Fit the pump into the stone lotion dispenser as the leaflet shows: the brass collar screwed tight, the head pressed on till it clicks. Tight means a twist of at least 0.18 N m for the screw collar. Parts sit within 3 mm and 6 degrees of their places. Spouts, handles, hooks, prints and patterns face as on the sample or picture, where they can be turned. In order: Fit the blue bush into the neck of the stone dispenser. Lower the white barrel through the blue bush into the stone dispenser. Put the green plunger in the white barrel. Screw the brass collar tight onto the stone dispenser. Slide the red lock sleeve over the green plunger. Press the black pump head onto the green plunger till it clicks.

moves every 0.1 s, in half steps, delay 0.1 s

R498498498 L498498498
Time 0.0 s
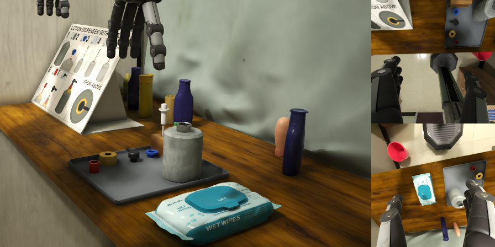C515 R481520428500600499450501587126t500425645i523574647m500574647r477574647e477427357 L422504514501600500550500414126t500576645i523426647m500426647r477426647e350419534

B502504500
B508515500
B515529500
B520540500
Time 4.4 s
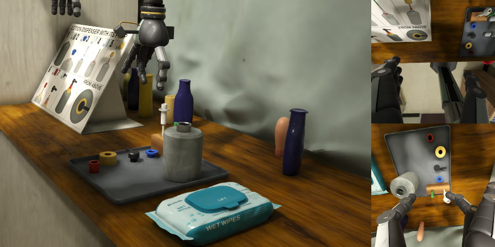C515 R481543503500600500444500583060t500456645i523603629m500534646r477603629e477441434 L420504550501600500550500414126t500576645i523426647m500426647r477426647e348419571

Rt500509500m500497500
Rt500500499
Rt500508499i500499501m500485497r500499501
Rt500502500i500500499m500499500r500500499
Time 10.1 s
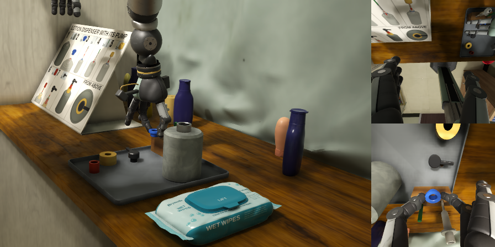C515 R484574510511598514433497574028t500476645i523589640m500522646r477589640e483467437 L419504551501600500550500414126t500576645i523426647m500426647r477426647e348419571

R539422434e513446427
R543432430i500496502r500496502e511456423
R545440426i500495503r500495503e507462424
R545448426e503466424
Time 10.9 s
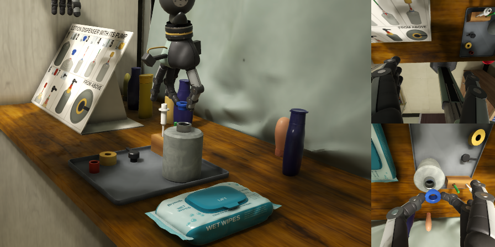C515 R501551483510598514433496574028t500476645i523581644m500522646r477581644e487449406 L420504550501600500550500414126t500576645i523426647m500426647r477426647e348419570

R502506494
hold
R498498500
hold
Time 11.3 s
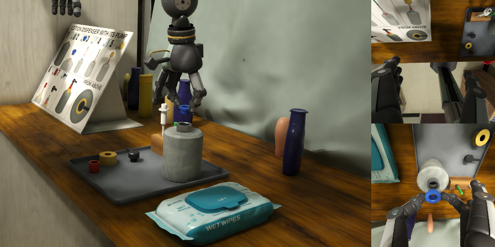C515 R502553482510599514433496574028t500476645i523581644m500522646r477581644e487450404 L420504550501600500550500414126t500576645i523426647m500426647r477426647e348419570

hold
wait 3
R498500500
hold
R498498500
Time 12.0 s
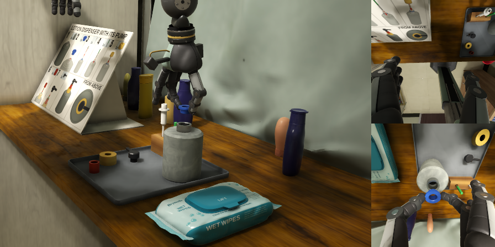C515 R502553482510598514433497574028t500476645i523581644m500522646r477581644e487450405 L420504550501600500550500414126t500576645i523426647m500426647r477426647e348419570

hold
hold
R498508498
R496518498
R496524498
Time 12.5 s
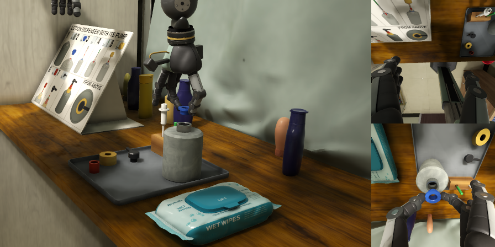C515 R502554482510599514433497574028t500476645i523581644m500522646r477581644e487450405 L420504550501600500550500414126t500576645i523426647m500426647r477426647e348419570

R496524500500500498500
R498522500
R498518498
hold
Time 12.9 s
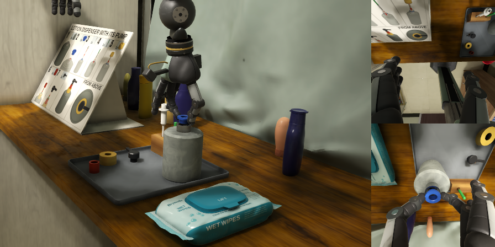C515 R502560482511598514433497574028t500476645i523581644m500522646r477581644e488454406 L420504550501600500550500414126t500576645i523426647m500426647r477426647e348419570

hold
R498500498
hold
Rt500506498m500490497
R498498498t500502499m500497499
R498496498498500502500t500499500m500501500
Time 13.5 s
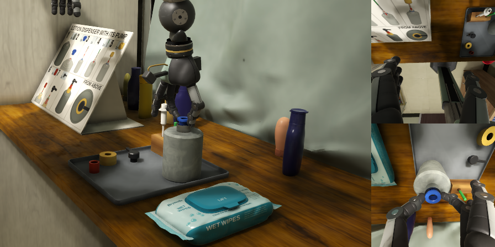C515 R502560482511598514433497574028t500476645i523581644m500522646r477581644e488454407 L420504550501600500550500414126t500576645i523426647m500426647r477426647e348419570

R500490498492500508500
R500482500489500513500t500499500
R500478502487500515500t500499500m500501500
R500480502485498517500t500497500m500503500
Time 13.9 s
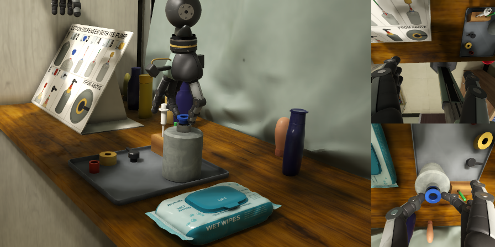C515 R502558482504600508433497574032t500474645i523581644m500524646r477581644e488453410 L420504550501600500550500414126t500576645i523426647m500426647r477426647e348419570

R500488500t500496500m500503500e493492534
Rt500497500i500506497r500506497
R498498498500500500500t500499500i500512493r500512493
R500498496i500511493m500501500r500511493
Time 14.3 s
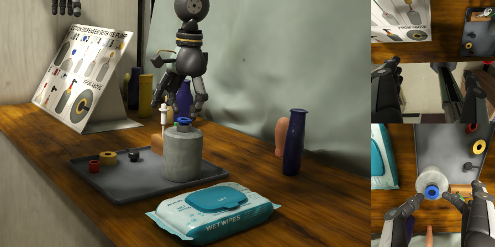C515 R502556483498600502433497574038t500471645i523585642m500526647r477585642e487451415 L420504551501600500550500414126t500576645i523426647m500426647r477426647e348419570

Rt500502500i500515488m500498500r500515488
Rt500505500m500495500
Rt500505500
Rt500505500m500495500
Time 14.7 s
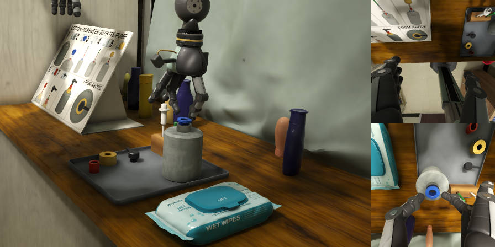C515 R502556482498600502433497574033t500473645i523597634m500524647r477597634e487451415 L420504550501600500550500414126t500576645i523426647m500426647r477426647e348419570

Rt500505500m500495500
Rt500501500m500499500
Rt500509497i500503497m500488496r500503497
Rt500502500i500505496m500499500r500505496
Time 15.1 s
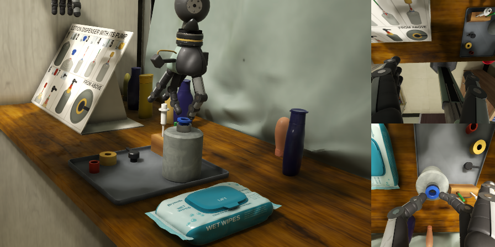C515 R502556482498600502433497574024t500478645i523598633m500519646r477598633e487451415 L420504550501600500550500414126t500576645i523426647m500426647r477426647e348419570

Rt500504499m500495499
Rt500510497i500502498m500486495r500502498
R498500498t500500501i500503497m500499500r500503497
R500508498i500503497m500506502r500503497
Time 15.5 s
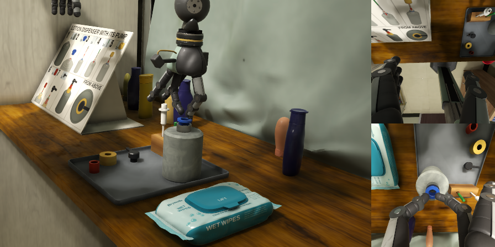C515 R502556482498600502433497574005t500485643i523599632m500508643r477599632e487451415 L420504550501600500550500414126t500576645i523426647m500426647r477426647e348419570

R500516498t500495502
R498522496m500506502
R498524496
R498528494m500504502
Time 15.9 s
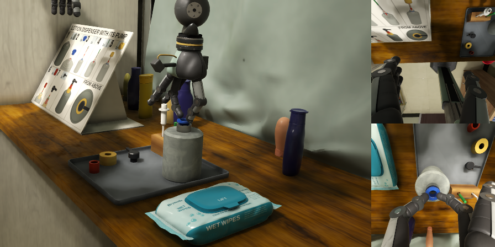C515 R502558483498600502433497574015t500482644i523599632m500515645r477599632e487453416 L419504550501600500550500414126t500576645i523426647m500426647r477426647e348419571

R498530494t500498501m500505503
Rm500506503
R498522494t500497501m500507504
Rm500508504
Rm500509505
Rt500497502
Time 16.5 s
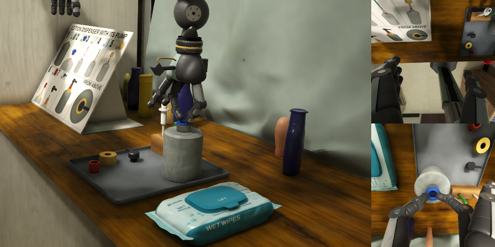C515 R502560483499600503433497574015t500482644i523599632m500514644r477599632e487454416 L419504550501600500550500414126t500576645i523426647m500426647r477426647e348419571

Rt500500501i500503497m500503502r500503497
R498520494t500502500m500500502
R498510494t500499500m500502502
R500498496t500496500i500504496m500506502r500504496
R500496496t500494501i500504496m500509502r500504496
Rt500494501m500509502
Rm500509502
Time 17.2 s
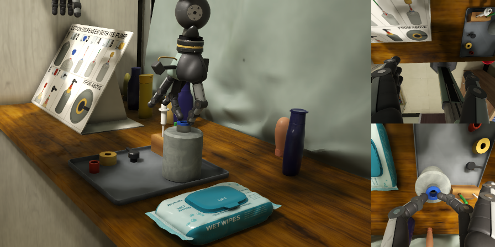C515 R503559482498600502433497574020t500479644i523599632m500517645r477599632e487454416 L420504551501600500550500414126t500576645i523426647m500426647r477426647e348419570

R496498498
Rm500502500
Rm500499500
R496494504
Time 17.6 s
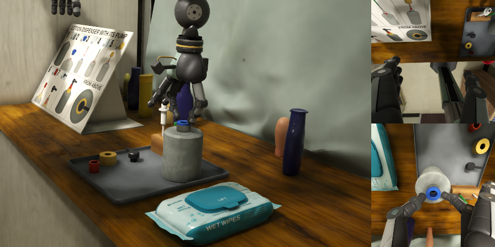C515 R502559482498600502433497574031t500476645i523599632m500525647r477599632e487454416 L419504550501600500550500414126t500576645i523426647m500426647r477426647e348419570

R493484516
R487476535
R478474557500500502500
R473476575e481494569
